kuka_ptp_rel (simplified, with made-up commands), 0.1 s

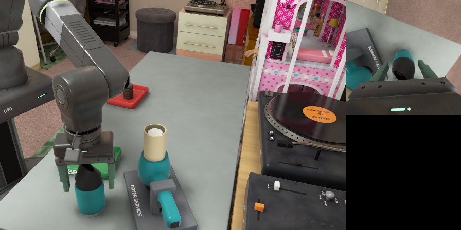R joints 10 58 58 -1 63 -143, 695 -192 872, 0 -1 -100, -73 -69 1, 82. Torso joints 456. Camera 1101 -506 1356, -46 72 -52, 82 57 5

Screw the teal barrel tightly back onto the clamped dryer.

PTP_REL {A1 -0.01, A2 0.34, A3 0.18, A4 -0.01, A5 -0.51, A6 0.02}
